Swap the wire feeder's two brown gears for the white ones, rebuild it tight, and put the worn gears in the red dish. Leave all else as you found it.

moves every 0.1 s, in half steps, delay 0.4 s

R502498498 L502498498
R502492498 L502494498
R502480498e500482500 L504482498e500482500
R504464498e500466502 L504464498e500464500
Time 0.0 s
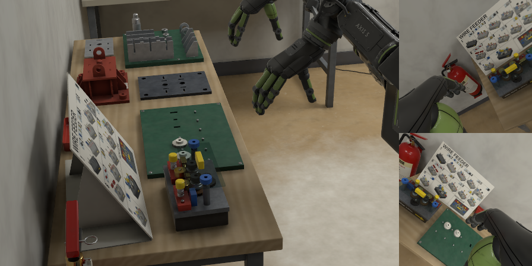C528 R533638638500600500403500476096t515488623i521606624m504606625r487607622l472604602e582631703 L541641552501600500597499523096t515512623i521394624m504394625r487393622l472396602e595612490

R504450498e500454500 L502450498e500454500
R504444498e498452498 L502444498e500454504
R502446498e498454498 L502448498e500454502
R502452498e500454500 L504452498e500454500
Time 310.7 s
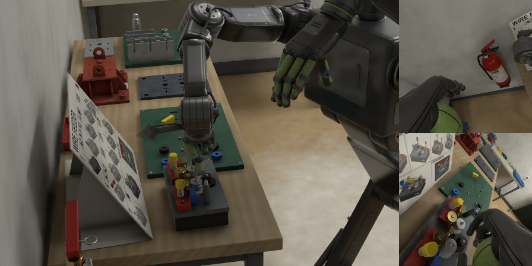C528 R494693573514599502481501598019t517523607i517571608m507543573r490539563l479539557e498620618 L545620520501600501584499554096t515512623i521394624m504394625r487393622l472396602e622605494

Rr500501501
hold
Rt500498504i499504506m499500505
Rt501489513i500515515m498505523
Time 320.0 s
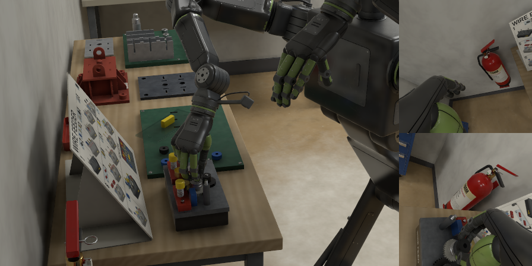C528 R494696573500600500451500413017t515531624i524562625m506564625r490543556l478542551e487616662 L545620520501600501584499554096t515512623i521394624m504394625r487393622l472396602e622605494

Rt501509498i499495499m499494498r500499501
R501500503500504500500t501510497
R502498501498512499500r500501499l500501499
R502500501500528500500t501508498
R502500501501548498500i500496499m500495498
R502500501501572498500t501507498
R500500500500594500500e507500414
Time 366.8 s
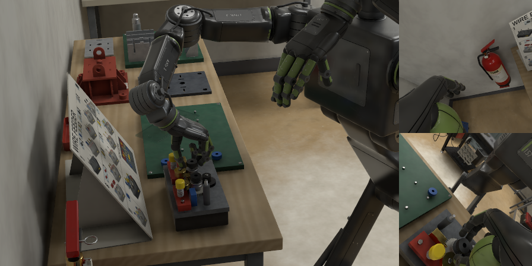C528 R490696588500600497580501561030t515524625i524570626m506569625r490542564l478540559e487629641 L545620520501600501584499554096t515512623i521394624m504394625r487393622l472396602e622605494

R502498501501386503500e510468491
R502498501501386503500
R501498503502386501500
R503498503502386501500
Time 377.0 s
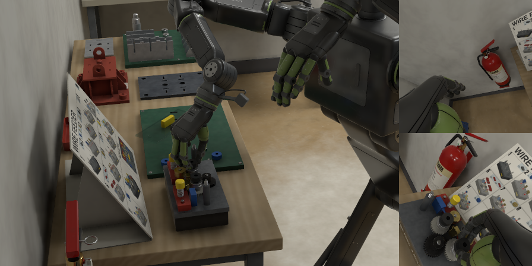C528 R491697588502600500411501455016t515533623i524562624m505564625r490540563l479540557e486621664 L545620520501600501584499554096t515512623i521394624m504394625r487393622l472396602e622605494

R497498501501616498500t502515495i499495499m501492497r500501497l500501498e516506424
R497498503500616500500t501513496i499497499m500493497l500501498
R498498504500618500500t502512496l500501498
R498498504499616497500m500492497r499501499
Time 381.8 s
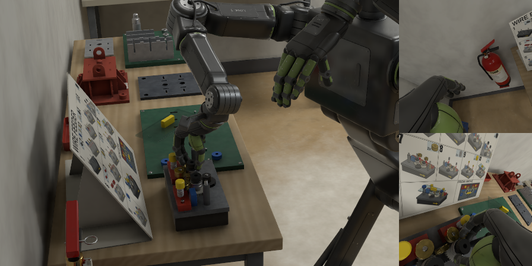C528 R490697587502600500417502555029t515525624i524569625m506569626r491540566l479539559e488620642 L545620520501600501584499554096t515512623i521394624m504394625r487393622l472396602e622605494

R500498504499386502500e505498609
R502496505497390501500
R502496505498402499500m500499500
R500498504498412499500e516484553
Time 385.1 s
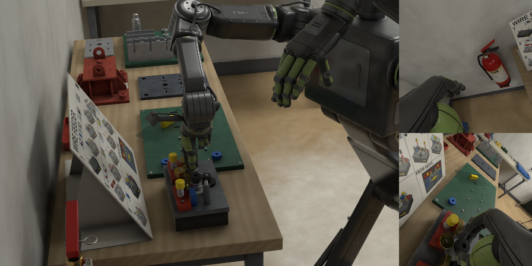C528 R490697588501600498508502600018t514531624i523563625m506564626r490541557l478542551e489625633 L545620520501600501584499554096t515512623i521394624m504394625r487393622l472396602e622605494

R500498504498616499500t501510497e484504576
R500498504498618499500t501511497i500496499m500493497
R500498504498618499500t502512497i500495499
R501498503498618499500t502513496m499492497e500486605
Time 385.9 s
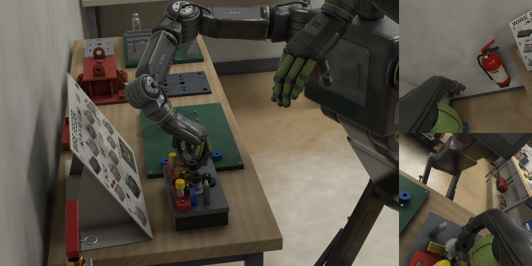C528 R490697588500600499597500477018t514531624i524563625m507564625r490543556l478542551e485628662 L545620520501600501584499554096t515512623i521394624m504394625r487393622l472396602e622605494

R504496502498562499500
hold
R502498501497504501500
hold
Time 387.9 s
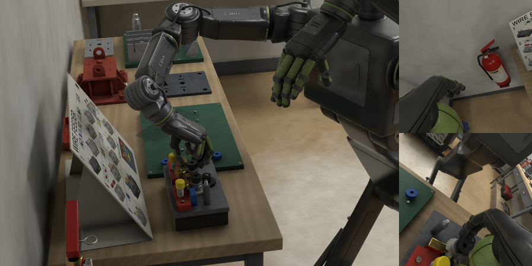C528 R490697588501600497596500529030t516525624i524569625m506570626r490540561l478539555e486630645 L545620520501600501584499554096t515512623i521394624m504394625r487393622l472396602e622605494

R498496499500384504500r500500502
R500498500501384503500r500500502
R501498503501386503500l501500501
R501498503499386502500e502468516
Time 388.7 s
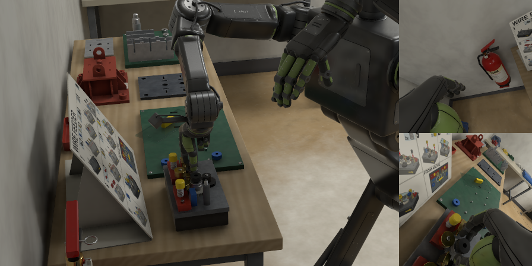C528 R490697588502600499458502591030t515525624i524569625m506570626r490540566l479539559e491618634 L545620520501600501584499554096t515512623i521394624m504394625r487393622l472396602e622605494

R499498502499386502500m501503500
R497500501499388502500
R499500502498386499500
R502498505498386499500e506498612
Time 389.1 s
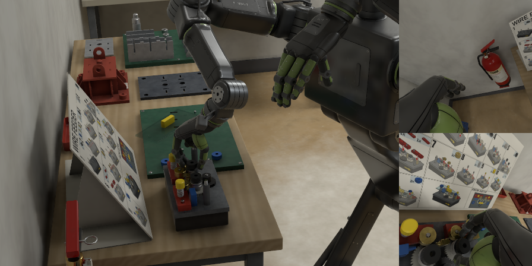C528 R491697588502600500404502528028t515525624i524569625m505566625r490540566l479539560e489614646 L546620520501600501584499554096t515512623i521394624m504394625r487393622l472396602e622605494

R501496507497394501500
R502496505497402501500
R499498502497422501500e515474531
R498496499498458499500
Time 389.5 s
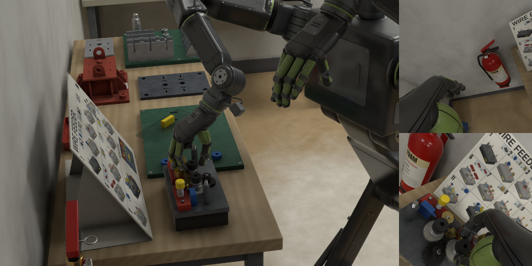C528 R491698587502600501416502446030t515525624i524569625m506570625r490540566l479539560e488613668 L545620520501600501584499554096t515512623i521394624m504394625r487393622l472396602e622605494

R498496499
hold
hold
hold
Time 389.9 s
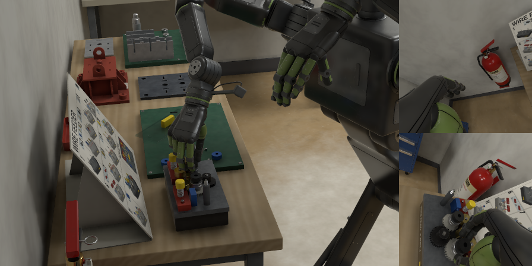C528 R492697588501600500465500406030t515525624i524569625m506570625r490540566l479539560e491609676 L545620520501600501584499554096t515512623i521394624m504394625r487393622l472396602e622605494

hold
R501498503
hold
hold
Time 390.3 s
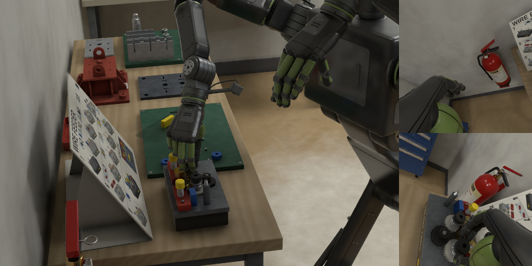C528 R492697588501600500466500406030t515525624i524569625m506570625r490540566l479539560e491608676 L545620520501600501584499554096t515512623i521394624m504394625r487393622l472396602e622605494

R502500501499504502500t500502500i500497500m500497500e496514505
R502500501499510502500t500504500i500496500m500495500e493524512
R504500502500520500500e491532507
R502500501500530500500t499503500i500496500m500495500e488538502
R502500501500548500500t499503500i500496500m500500499e486540492
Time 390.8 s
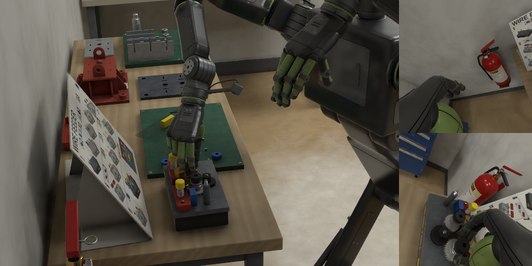C528 R491697588501600500466500406030t515525624i524569625m506570625r490540566l479539560e491609676 L545620520501600501584499554096t515512623i521394624m504394625r487393622l472396602e622605494

R502498501500568500500m500501499
R500498500501590498500t502515496i498493498m500491497r500500499l500500499
R501498498501608498500t505531487i497485494m499483493r500500497l500500497e486502400
R498498499500616500500t506540479i496479491m499478490
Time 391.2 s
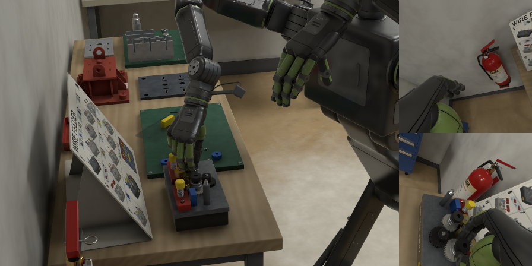C528 R492697588501600500449500414022t515529624i524565625m506565626r490540566l479539560e489617677 L545620520501600501584499554096t515512623i521394624m504394625r487393622l472396602e622605494

R498498499500616500500t505536482i497482493m499481491r500500497l501500497
R497498501502616501500t505535483m499481492r500500497l501501498e509500393
R497498503502618501500t505532486i498485495m499482493l501501498
R497498503501618498500t504527489i498487496m500485494r500500497l500500498e514506421
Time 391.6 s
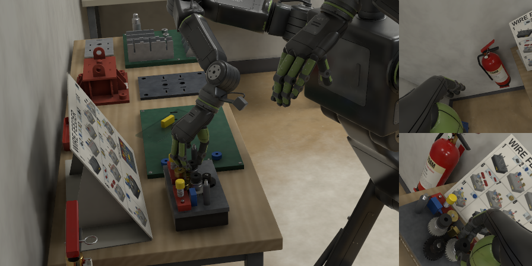C528 R491698588502600500406502466017t515532623i524562625m506564625r490540564l479539558e486619659 L545620520501600501584499554096t515512623i521394624m504394625r487393622l472396602e622605494

R498498506499616497500t504522492i498490497m500487495l500500498e516502437
R498498506501616498500t503516495i498494498m499490497r500501497l500500498
R498498506501618498500t502511497i498496499m499493498r500501497l500501498
R500498504499616497500t502508498i499498499m499495498l500501498
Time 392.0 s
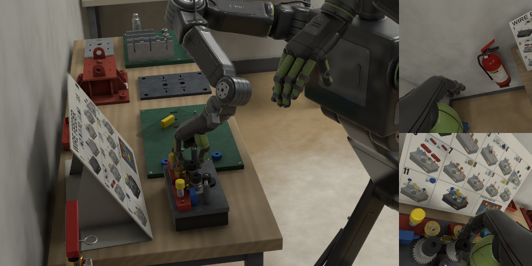C528 R491698587501600499413502549016t514532624i524561625m506564625r490540561l479540555e488620640 L545620519501600501584499554096t515512623i521394624m504394625r487393622l472396602e622605494

R500498504498616499500t501507498i499498499r500501498
R499500506500616500500t501508498m500495498l500501499
R499498506500616500500t501513496i499495498m500493497r499502499
R502498505498614499500t502520493i499492497m500490496
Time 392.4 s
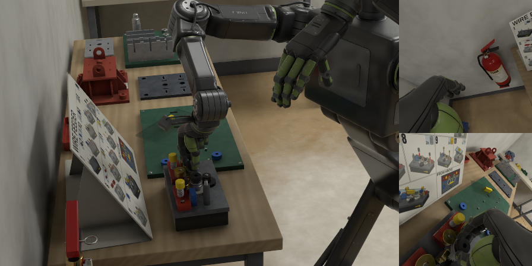C528 R490697588502600499481502598018t515530624i524562625m506564625r490541558l479540552e489625633 L545620519501600501584499554096t515512623i521394624m504394625r487393622l472396602e622605494

R502498505498616499500t503523492i499490497m500488495
R502498505499616497500t502517495i499493499m500491497
R502498505499616497500t502520493i498492498m499489496e487502581
R503498503498616499500t503522492i498491497m499488495
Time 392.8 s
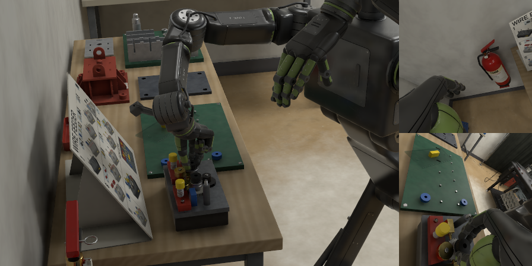C528 R490697588500600498562501579018t515530624i524562625m506564625r490542556l478542551e487630639 L545620520501600501584499554096t515512623i521394624m504394625r487393622l472396602e622605494

R503498503500616500500
R503498503498614499500t503519493i499493497m500489495
R504498502498614499500t504516495i499495498m500490496
R502498501498606499500t505517494i499494498e516472579
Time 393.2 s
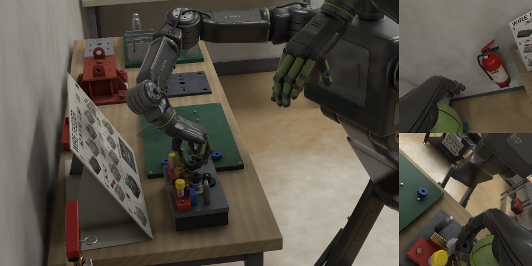C528 R490697588500600498600500504017t514531624i524562625m506564625r490543556l478542551e484631656 L545620520501600501584499554096t515512623i521394624m504394625r487393622l472396602e622605494

R502498501498598499500t506518494m499488495
R503496499497574501500t507519494m499487495
R503496499497536501500t508519494i498494498m499486494
R500496500t510519493
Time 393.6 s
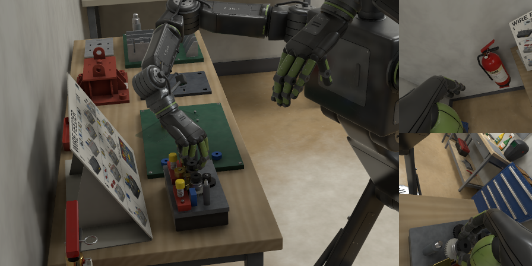C528 R491697588500600499570499428017t512531623i524561624m507565625r490543556l478542551e486627676 L545620520501600501584499554096t515512623i521394624m504394625r487393622l472396602e622605494

Rt511519494i498496499
hold
Rt506509498i499498499m499493498
Rt499500500i500499500m500499500
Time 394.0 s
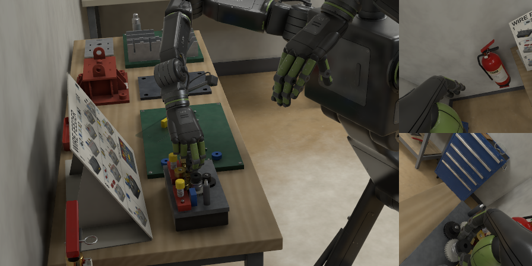C528 R492697588501600498534498406016t510532623i524560624m507565625r490543556l478542551e488622681 L545620520501600501584499554096t515512623i521394624m504394625r487393622l472396602e622605494

Rt500498500i500502500m500502500
Rt500496500i500504500m500504500
Rt501496500i500504500m500504500
Rm500502500
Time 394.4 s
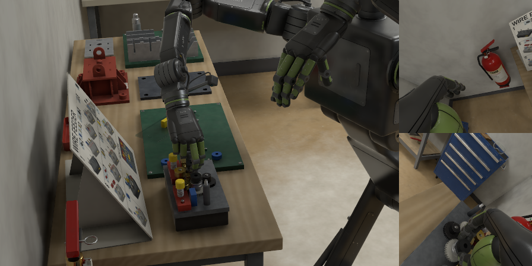C528 R492697588501600498535498406017t510531623i524560625m507566626r490543556l478542551e488622681 L545620520501600501584499554096t515512623i521394624m504394625r487393622l472396602e622605494

Ri500502500
hold
R504488502502500501500
R502470501t502499500i500501500r500499502l500499501
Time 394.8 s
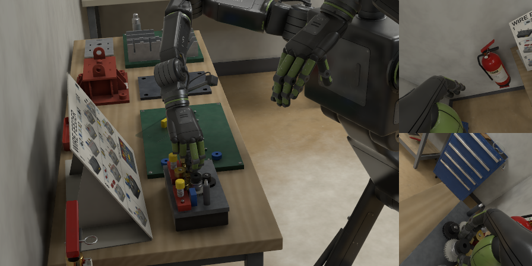C528 R491697588500600498534498406026t510527624i524565625m507570626r490543556l478542551e488622681 L545620520501600501584499554096t515512623i521394624m504394625r487393622l472396602e622605494

R500456504500496500500t503499500i500502500r500499504l501498505
R500454511500488500500t504499501r501497505l500499504
R497460527500474500500i499502501m499499500r500499506l500499503
R489470550500458500500l500500502
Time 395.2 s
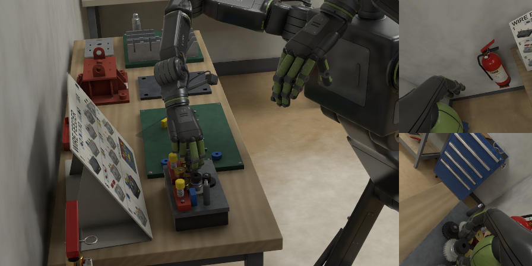C528 R491694588500600499534499406028t510526624i524566625m507570626r490543556l478541551e489621681 L545620520501600501584499554096t515512623i521394624m504394625r487393622l472396602e622605494

R483480573500438500500t501500500r500501503
R480488592502416501500r500500502l501500502
R479496600502402501500r500500502
R479500598500396500500l500500502e494504484
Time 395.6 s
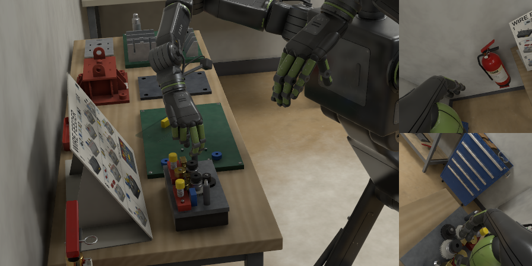C528 R490686594500600499551499414030t514525624i524569626m506569626r490541563l478540556e490622685 L545620520501600501584499554096t515512623i521394624m504394625r487393622l472396602e622605494

R479500593502392501500r500499501l500500502
R481500590502390501500
R482502588504392502500
R482506588504392502500
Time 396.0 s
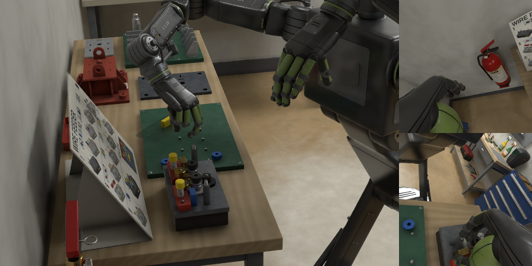C528 R485685614500600497594499465030t515525624i523569626m506569626r490541565l479540558e490625687 L545620520501600501584499554096t515512623i521394624m504394625r487393622l472396602e622605494

R482506586503392503500e504486506
R483508584501392503500e511478520
R481508585501392503500e518488538
R482512588503392503500e526506557
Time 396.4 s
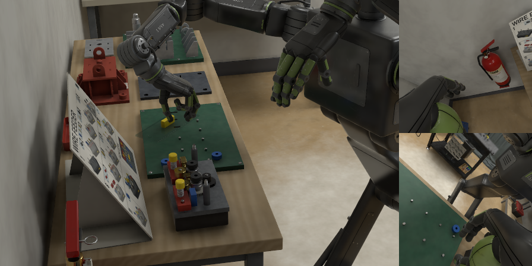C528 R480686632501600497590501543030t515525624i523569626m506569626r490540566l478540559e490626686 L545620520501600501584499554096t515512623i521394624m504394625r487393622l472396602e622605494

R482516588503392503500e537514575
R480522592503392503500
R480530592501394503500
R480538592501394503500
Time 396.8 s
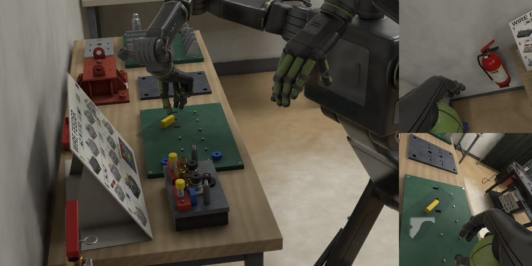C528 R476688650501600496533503594030t515525624i523569626m506569626r490540566l478540559e494624695 L545620520501600501584499554096t515512623i521394624m504394625r487393622l472396602e622605494

R484548578501404503500
R489556561500420504500e601558579
R491552540502440505500e575532548
R496542520503460503500
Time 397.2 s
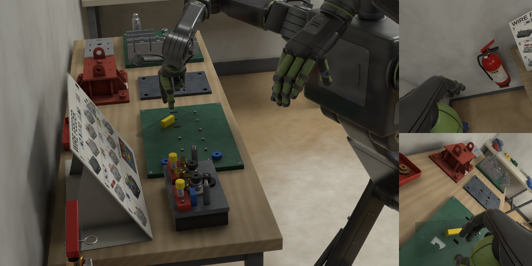C528 R471695669503600497457504590030t515525624i523569626m506569626r490540566l478540559e509633717 L545620520501600501584499554096t515512623i521394624m504394625r487393622l472396602e622605494

R499530506501476503500
hold
hold
hold
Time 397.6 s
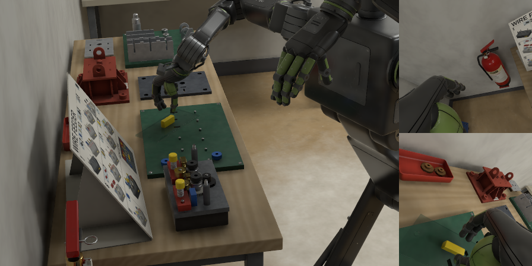C528 R469706679502600499422503562030t515525624i523569626m506569626r490540566l478540559e525641729 L545620520501600501584499554096t515512623i521394624m504394625r487393622l472396602e622605494

hold
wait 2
R502498496
hold
hold
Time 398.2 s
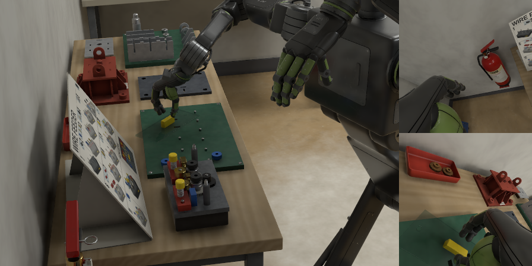C528 R469707679501600499419502558030t515525624i523569626m506569626r490540566l478540559e527642729 L545620520501600501584499554096t515512623i521394624m504394625r487393622l472396602e622605494

hold
R504506502500498500500
R504516502499496502500
R504520502
R502520501
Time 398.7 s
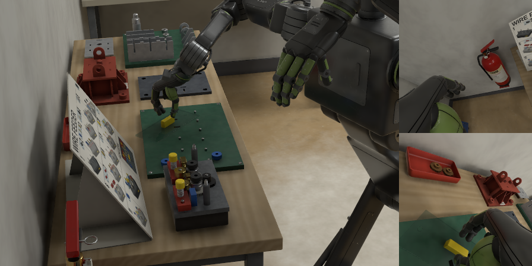C528 R469707678501600499419502558030t515525624i523569626m506569626r490540566l478540559e526641729 L545620520501600501584499554096t515512623i521394624m504394625r487393622l472396602e622605494

R500518500
R502516501
R503508499
R503502499
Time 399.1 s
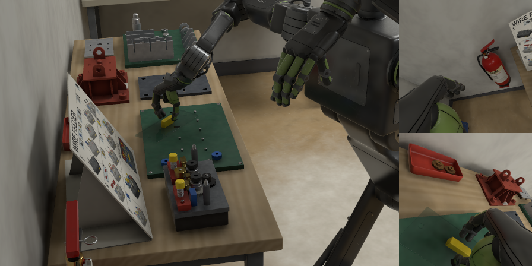C528 R469712679501600498418502557030t515525624i523569626m506569626r490540566l478540559e526641729 L545620520501600501584499554096t515512623i521394624m504394625r487393622l472396602e622605494

hold
hold
Rt500506500i500493500m500493500
Rt501503500i500497500m500498500
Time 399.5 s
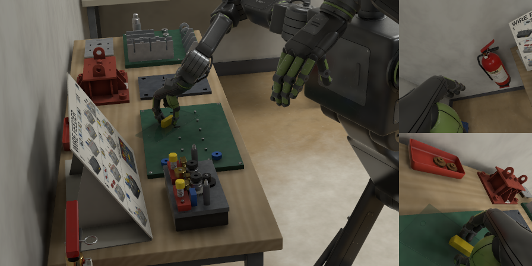C528 R469714679501600498418502557030t515525624i523569626m506569626r490540566l478540559e525641729 L545620520501600501584499554096t515512623i521394624m504394625r487393622l472396602e622605494

Rt501507499i500496499m500496499r500501499l501500499
Rt500504500i500493500m500494500r500501500l500499500
Ri500495500m500495500
Rt500502501i500495500m500495500r500500501
Rt500504500i500499499m500496499
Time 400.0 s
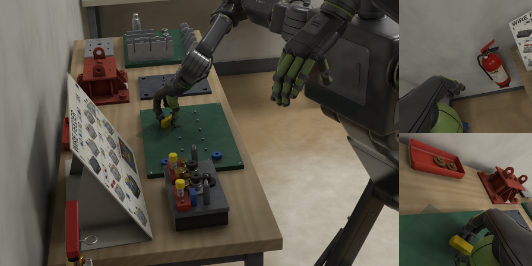C528 R469714679501600498418502557021t515529624i523565626m506565625r490540566l479540559e525641729 L545620520501600501584499554096t515512623i521394624m504394625r487393622l472396602e622605494

Rt500501499i500498499m500499499
Rt500506498i500496499m500497499r500500499l501501499
Rt501511496i499493498m500495498r500500497l501501497
R503494499t501514496i499492498m500494498
R503480499r500500497l501500497
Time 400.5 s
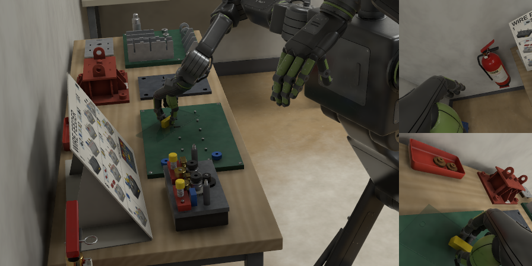C528 R469714679501600498418502557012t515532624i524559625m506559625r490540566l478539559e525641729 L545620520501600501584499554096t515512623i521394624m504394625r487393622l472396602e622605494

R502462496m500494497r500500497
R498444488r500500497l500500498
R494432478502500501500r500500497l500500498
R488428458
R481430437t502513496r500501497l500501498
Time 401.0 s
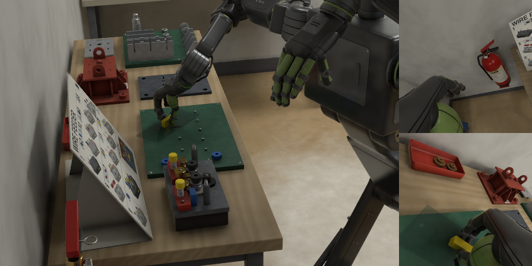C528 R469712679501600498418502557010t515534624i524558626m506559625r490540563l479540556e526641729 L545620520501600501584499554096t515512623i521394624m504394625r487393622l472396602e622605494

R478438414
R480444395
R485454383r499501498l500501499
R493460375
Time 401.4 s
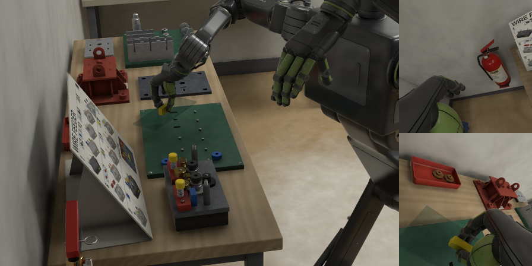C528 R467698672500600499418501557010t515534624i524558625m507558625r490540560l479540554e520639725 L545620520501600501584499554096t515512623i521394624m504394625r487393622l472396602e622605494

R504470375
R515476380500496500500r500501499l500501499
R525482382500484500500
R534486386498472499500e466478411
